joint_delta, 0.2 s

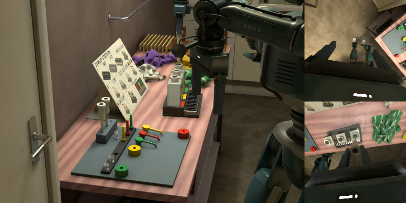R joints 61 108 -63 40 -83 95 -38, 94 -810 325, 0 0 -100, -46 -89 0, 31. L joints 126 43 -104 98 117 -98 53, 436 202 438, 0 0 -100, 0 -100 0, 110. Torso joints 462. Base. Camera 909 1178 884, -30 -87 -39, -95 33 0

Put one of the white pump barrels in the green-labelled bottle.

R552502414521519464508491 L499500500501499501500500 T501 B500500500
